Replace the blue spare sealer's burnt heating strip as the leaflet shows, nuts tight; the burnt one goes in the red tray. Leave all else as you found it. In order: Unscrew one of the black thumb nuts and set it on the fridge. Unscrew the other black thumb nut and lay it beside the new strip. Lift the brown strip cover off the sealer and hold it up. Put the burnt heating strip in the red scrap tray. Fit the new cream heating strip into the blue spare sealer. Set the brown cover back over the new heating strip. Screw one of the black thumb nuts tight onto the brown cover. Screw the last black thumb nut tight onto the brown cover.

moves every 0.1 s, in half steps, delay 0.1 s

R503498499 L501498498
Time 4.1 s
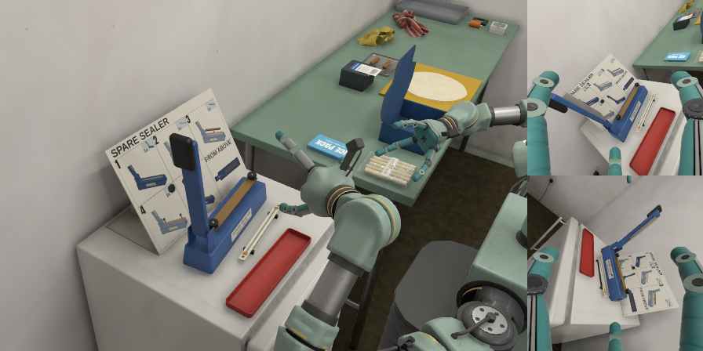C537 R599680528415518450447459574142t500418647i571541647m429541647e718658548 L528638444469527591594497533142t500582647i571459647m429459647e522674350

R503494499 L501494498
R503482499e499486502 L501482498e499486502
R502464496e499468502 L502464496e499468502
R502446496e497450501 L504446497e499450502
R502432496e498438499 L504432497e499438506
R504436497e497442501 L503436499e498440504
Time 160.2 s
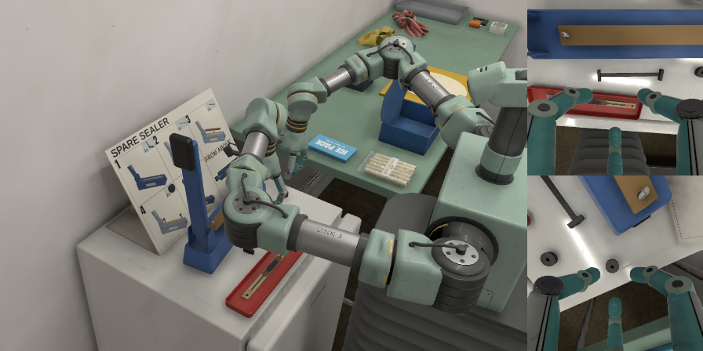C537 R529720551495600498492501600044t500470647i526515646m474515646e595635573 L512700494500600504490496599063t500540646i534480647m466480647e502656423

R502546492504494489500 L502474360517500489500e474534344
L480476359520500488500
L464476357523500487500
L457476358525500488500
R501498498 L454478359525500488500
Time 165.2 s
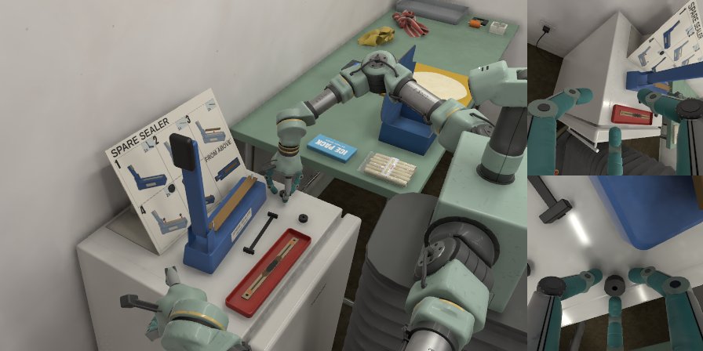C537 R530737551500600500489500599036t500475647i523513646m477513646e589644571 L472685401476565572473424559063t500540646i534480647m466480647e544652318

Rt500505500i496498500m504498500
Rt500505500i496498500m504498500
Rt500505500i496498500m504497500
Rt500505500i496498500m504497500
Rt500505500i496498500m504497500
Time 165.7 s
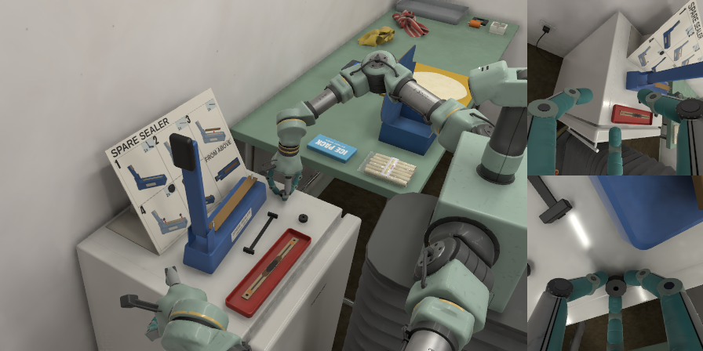C537 R530736551500600500489500599024t500482647i518510647m482510647e589644571 L472685401476565572473424559063t500540646i534480647m466480647e544652318

Rt500502499i498499499m502499499
R504500502t500505497i494496496m507496496
Rt500506497i493495496m508496496
Rm507496497
Ri494497497
hold
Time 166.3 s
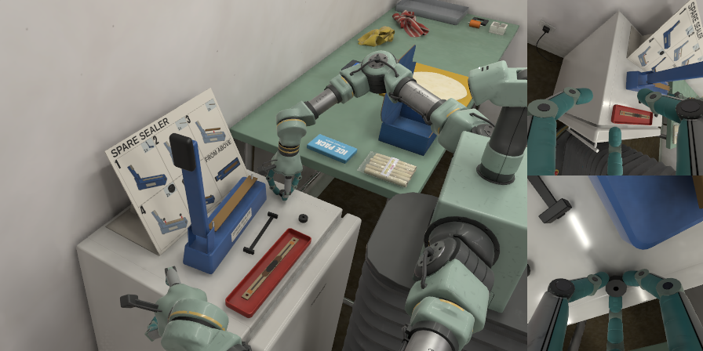C537 R530737551500600500489500599022t500483647i517510646m483510646e589644571 L472685401476565572473424559063t500540646i534480647m466480647e544652318

hold
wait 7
R502494501
R502490501
R502482501
R503474499
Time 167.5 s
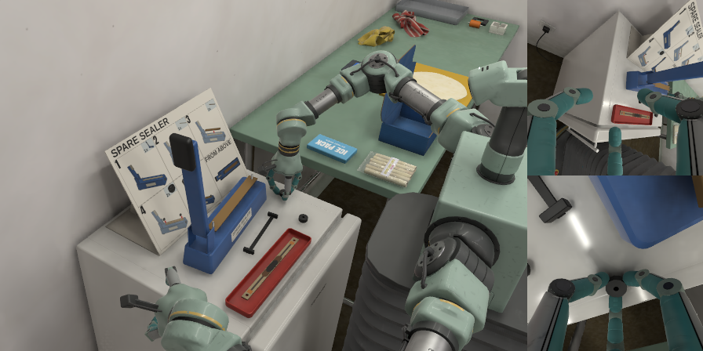C537 R530736551500600500489500599022t500483647i517510646m483510646e589644571 L472685401476565572473424559063t500540646i534480647m466480647e544652318

R503466499i494497498m506495497
R503464499
R502470501
hold
hold
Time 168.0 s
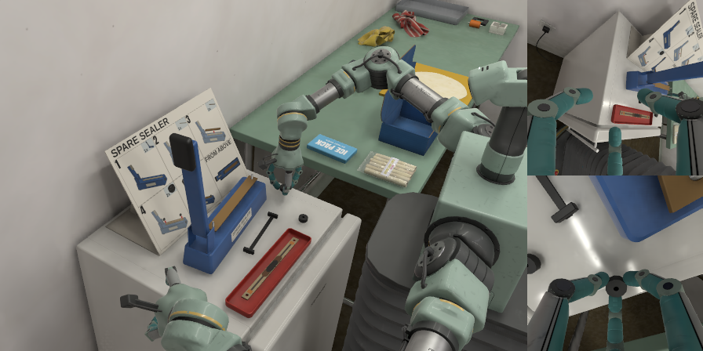C537 R530731551500600500489500599022t500483647i517510646m483510646e590641571 L472685401476565572473424559063t500540646i534480647m466480647e544652318

hold
hold
R503468499500496500500
R504436497500492500500
R498398495500476500500
R488380489500458500500
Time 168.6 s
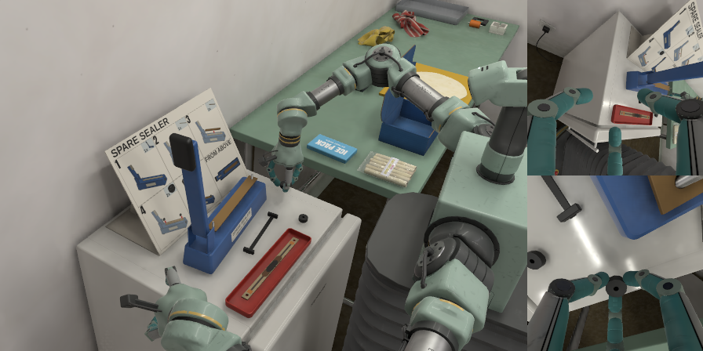C537 R530725551500600500487500599022t500483647i517510646m483510646e592636571 L472685401476565572473424559063t500540646i534480647m466480647e544652318

R456390480500426500500
R421414473500400500500
R399446467500386500500
R390470467500388500500
R405490473500404500500
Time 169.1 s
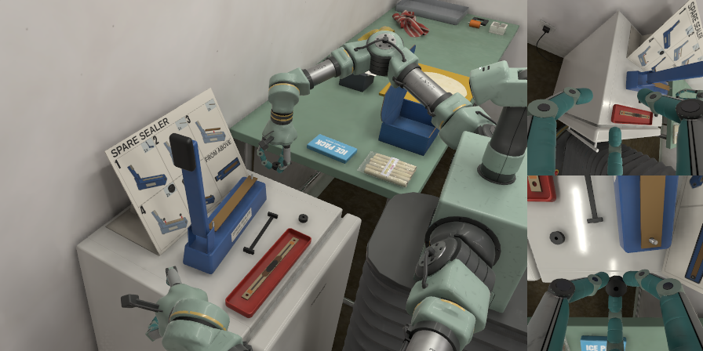C537 R520709548500600500444500583022t500483647i517510646m483510646e586629565 L472685401476565572473424559063t500540646i534480647m466480647e544652318

R426502477500424500500
R455512487500450500500
R479516493499472502500 L506496501
R494516499
R500508500501496503500
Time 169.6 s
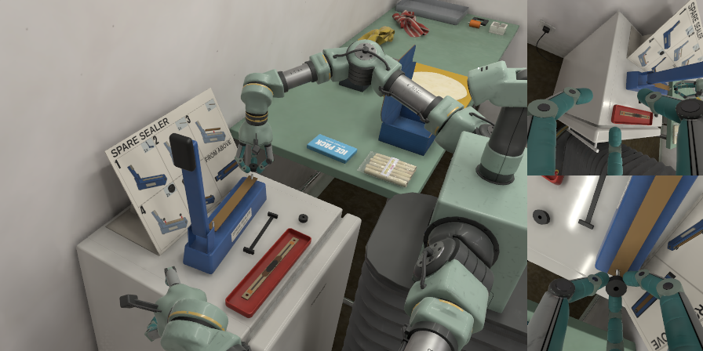C537 R506709544501600500412501547022t500483647i517510646m483510646e573632555 L472685401476565572473424559063t500540646i534480647m466480647e544652317

hold
hold
hold
R504500502
R503504504
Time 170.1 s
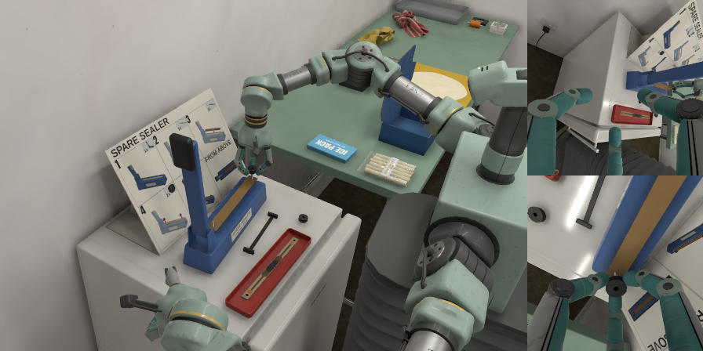C537 R505710544500600500411499546022t500483647i517510646m483510646e573632555 L472685401476565572473424559063t500540646i534480647m466480647e544652318

R503506504
R502506501
R503504499
R503504499
R504506500
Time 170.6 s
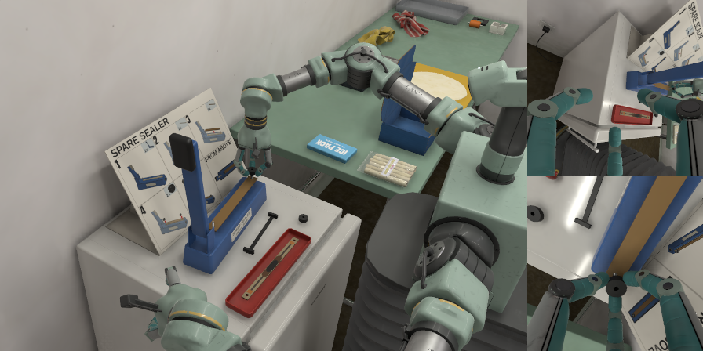C537 R505712544500600500411499546022t500483647i517510646m483510646e573633555 L472685401476565572473424559063t500540646i534480647m466480647e544652318

R504506500
hold
R504502502
hold
hold
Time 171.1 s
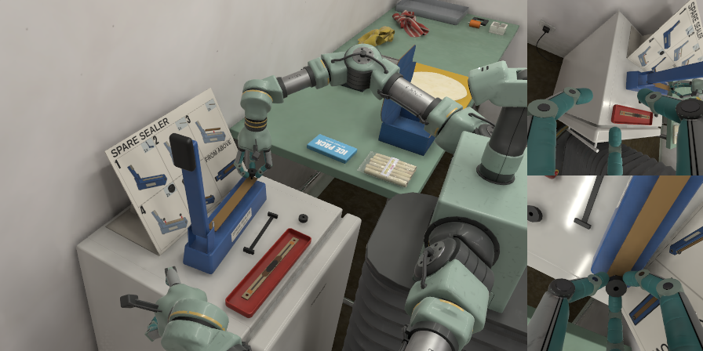C537 R505713544500600500411500546022t500483647i517510646m483510646e573634555 L472685401476565572473424559063t500540646i534480647m466480647e544652318

hold
R503500499t500508496i491495496m510494495
R503502499i490494496m511494495
R503506499t500509496
R503508499
R502510501t500508496
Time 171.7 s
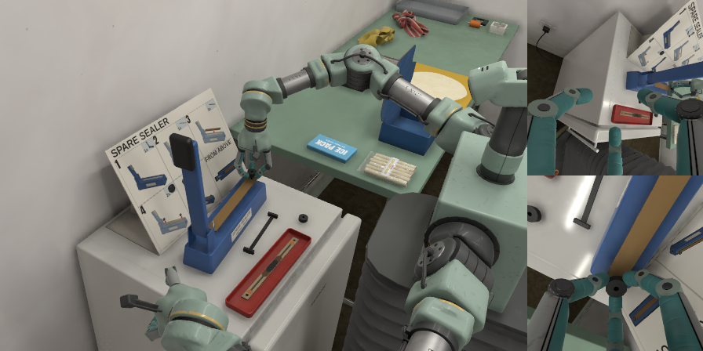C537 R505714544500600500411499546021t500483646i517510646m483510646e573635555 L472685401476565572473424559063t500540646i534480647m466480647e544652318

R501510503500506500500
R501508503500546500500
R501504503500590500500
R502502501500628500500
R502502501500646500500
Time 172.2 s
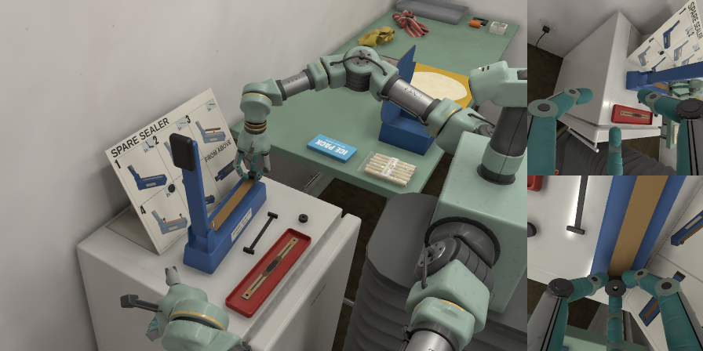C537 R505715544500600500432500573021t500482646i517509646m484510646e572636555 L472685401476565572473424559063t500540646i534480647m466480647e544652318

R502502501499654502500e496502495
R502502501499656502500
R502500501499656502500i490497496m510493495
R502500501500656500500
R502500501500658500500
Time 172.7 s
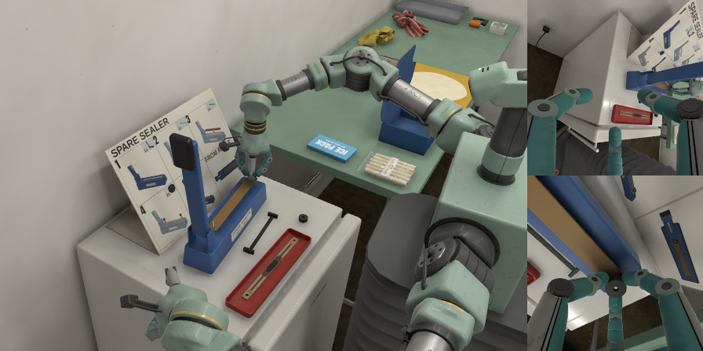C537 R505715544500600500526500597021t500483646i517509646m483510646e572636555 L472685401476565572473424559063t500540646i534480647m466480647e544653318

R504500502500658500500
R504500502500658500500
R504500502500656500500
R504500502500656500500
R504500500500656500500
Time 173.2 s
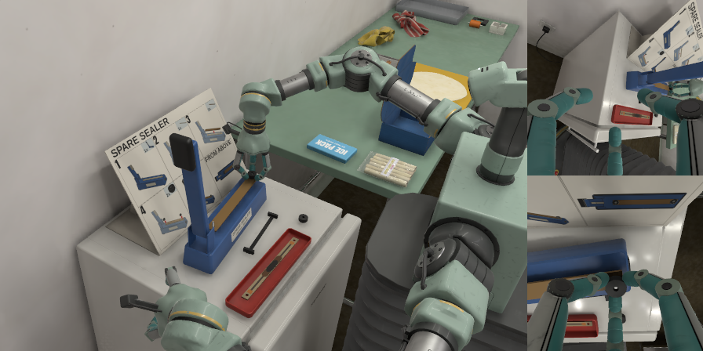C537 R505715544500600500596500527021t500483646i517510646m483510646e572636555 L472685401476565572473424559063t500540646i534480647m466480647e544653318

R504500500499656502500
R504500500499656502500
R504500500500656500500e495498493
R504500500500656500500
R503500499500656500500
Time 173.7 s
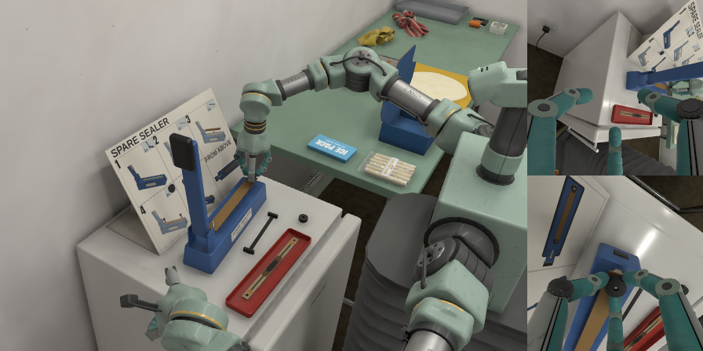C537 R505715544500600500572500431021t500483646i517509646m484510646e572636555 L472685401476565572473424559063t500540646i534480647m466480647e544652318

R503500499500656500500
R503500499500656500500
R503500499500656500500
R503500499500656500500
R503500499499656502500
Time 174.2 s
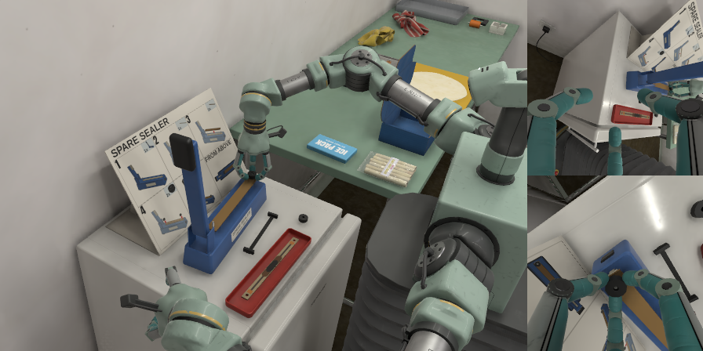C537 R505715544500600500478500402021t500482646i517509646m484510646e572636555 L472685401476565572473424559063t500540646i534480647m466480647e544653318

R501500498499656502500
R501500498499648502500i489496495m509493495
R501500498500610500500
hold
R501500498500528500500
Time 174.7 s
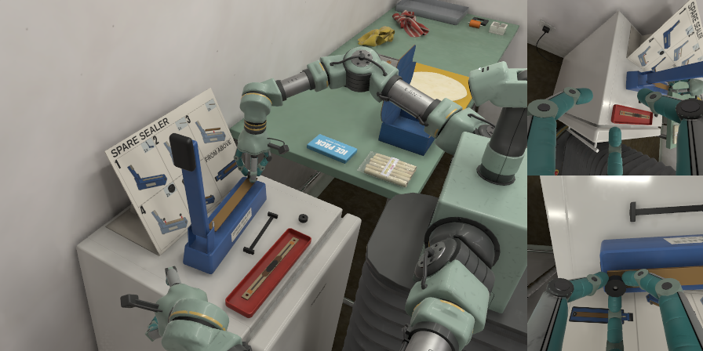C537 R505715544500600500412500453021t500482646i517509646m484509646e572636555 L472685401476565572473424559063t500540646i534480647m466480647e544653318

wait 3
Rt500507498i493497497m507495497
R502498501t500502499i497499499m502498499
Rt500499500i501500500m499500500
Rt500498500i502501500m498501500
Rt500497500i503502500m497502500
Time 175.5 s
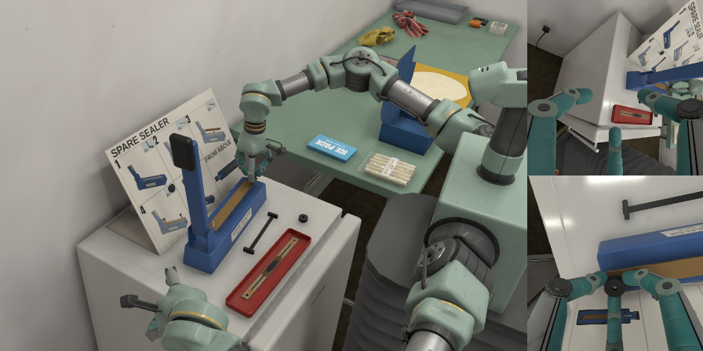C537 R505715544500600500410500457025t500480647i518509646m482509646e572636555 L472685401476565572473424559063t500540646i534480647m466480647e544653318

Rt500497500i503503500m497502500
Rt500497499i502502500
hold
Rt500498500i501501500m499501500
R504494500m499502500
R504492500500492500500
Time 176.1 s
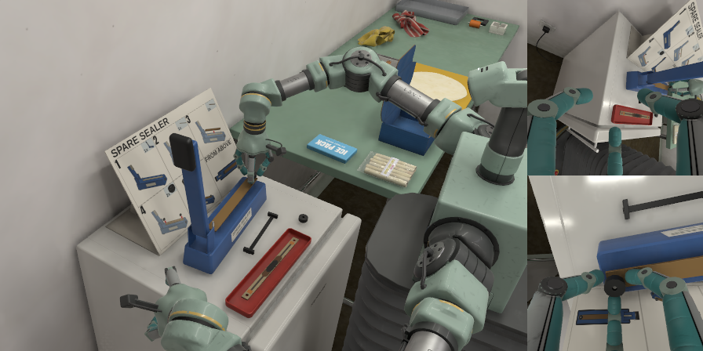C537 R505716544500600500410500457032t500476646i521511646m479511646e572636555 L472685401476565572473424559063t500540646i534480647m466480647e544652318

R504492500500456500500
R503494499500414500500
R503496499500380500500
R503496499500364500500
R504498502500356500500
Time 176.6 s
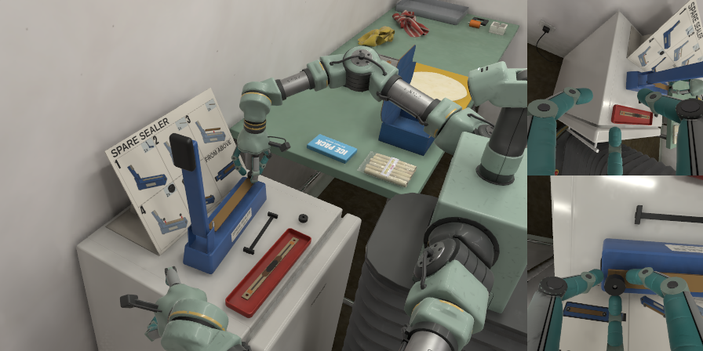C537 R505715544500600500429500429034t500475647i521512646m478513646e572636555 L472685401476565572473424559063t500540646i534480647m466480647e544652318

R504498502500354500500
R504498502500352500500
R504498500500354500500
R504498500500354500500
R503498499500354500500
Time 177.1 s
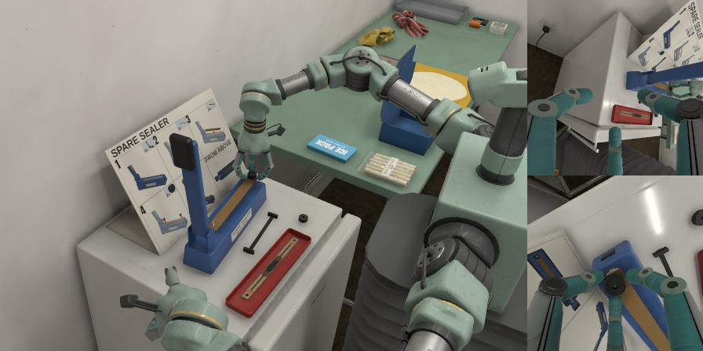C537 R505715544500600500526500404034t500475647i521512646m478513646e572636555 L472685401476565572473424559063t500540646i534480647m466480647e544652318

R502496501500352500500
R502496501500352500500
R504498500500352500500
R504498500500354500500
R504498500500354500500
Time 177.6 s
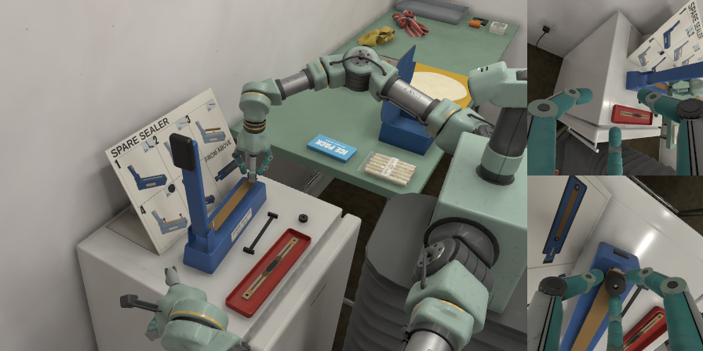C537 R505715544500600500595500468034t500475647i521512646m478513646e572636555 L472685401476565572473424559063t500540646i534480647m466480647e544652318

R504498502500354500500
R504498502500352500500
R504498502500352500500
R504498502500352500500
R503496499498354499500
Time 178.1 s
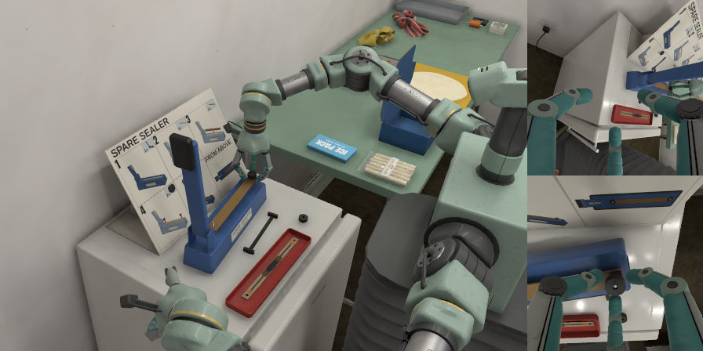C537 R505715544500600501585500552034t500475647i521512646m478513646e572636555 L472685401476565572473424559063t500540646i534480647m466480647e544652318

R503496499498354499500
R503496499498354499500
R504498500500352500500
R504498502500352500500
R504498502500352500500
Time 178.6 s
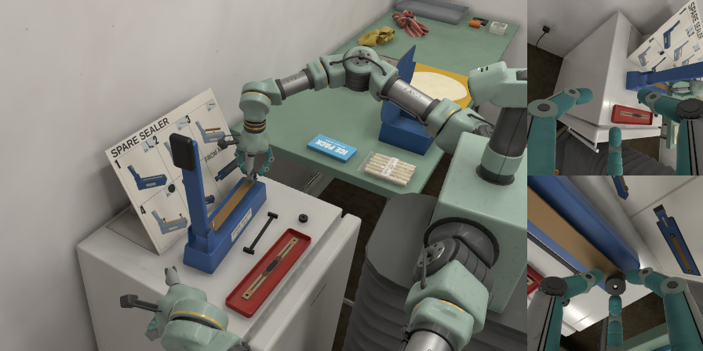C537 R505715544500600500505500600034t500475647i521512646m478513646e572636555 L472685401476565572473424559063t500540646i534480647m466480647e544652318

R504498502500354500500
R503498499500354500500
R503498499500360500500
R503498499500396500500
R504498500500438500500
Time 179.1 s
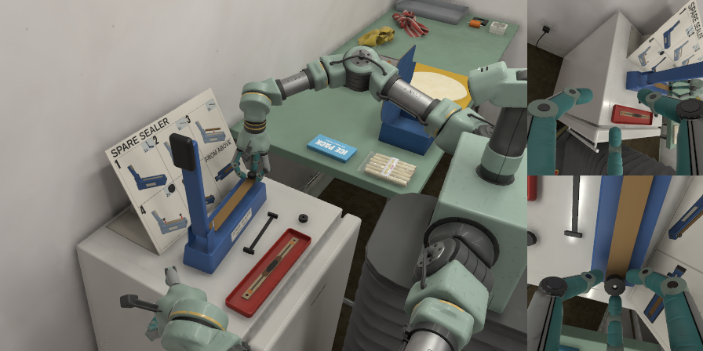C537 R505715544500600501416500554034t500475647i521512646m478513646e572635555 L472685401476565572473424559063t500540646i534480647m466480647e544652318

hold
R504498502
hold
hold
hold
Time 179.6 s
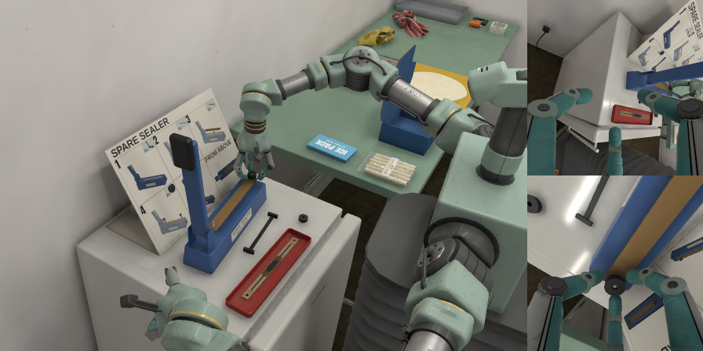C537 R505715544500600501407500537034t500475647i521512646m478513646e572635555 L472685401476565572473424559063t500540646i534480647m466480647e544652318

Rt500504500i497499500m503498500
R504500500t500505500i496498500
Rt500505500m503498500
Rt500505500i496498500m504498500
R503500499t500501500i496498500m504498500
R503500499498508499500t500499500i501500500m504498500
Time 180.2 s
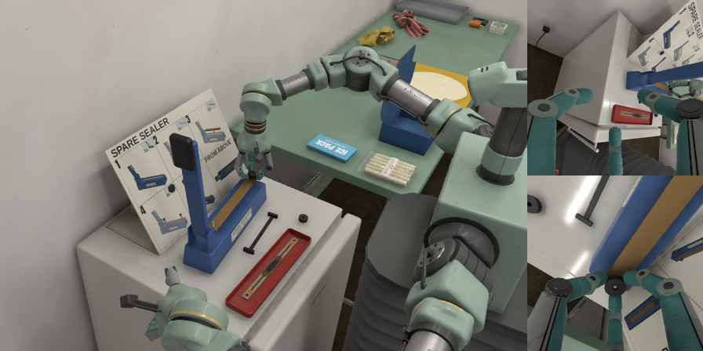C537 R505715544500600501407500537025t500480647i518510646m482511646e572636555 L472685401476565572473424559063t500540646i534480647m466480647e544652318

R502500501498544499500t500503499i497498499m503498499
R504500500497586501500t500508497i493496496m506496496
R504500500499620502500t500510496i490495495m509494495e497498496
R504498500500638500500t500507498i493497497m506495497
R503498499500644500500t500506497i493497497
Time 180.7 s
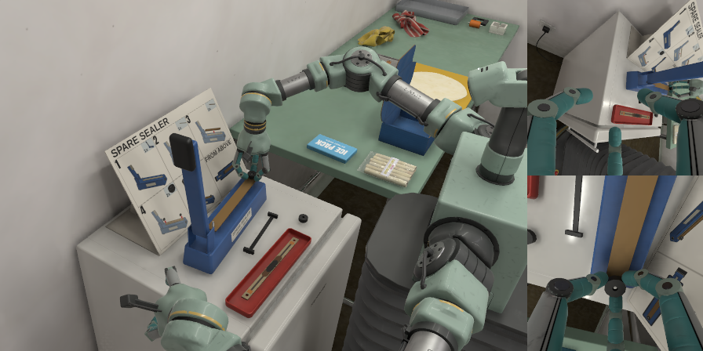C537 R505715544500600500438500578022t500482646i517509646m484511646e572635555 L472685401476565572473424559063t500540646i534480647m466480647e544653318

R502498501500646500500t500507497i491496496m507493496
R502498501500646500500t500508497i490495496m508492496
R504498502500646500500t500508497i489495495m509492495
R504496500500648500500
R504498500500648500500
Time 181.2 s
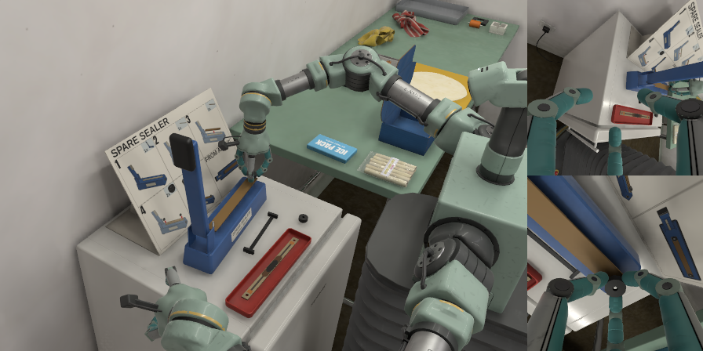C537 R505715544500600500529500596022t500482646i517509646m484511646e572635555 L472685401476565572473424559063t500540646i534480647m466480647e544652318

R504498500500648500500
R504498500500646500500
R504496500500646500500
R504496500500648500500
R503496499500648500500
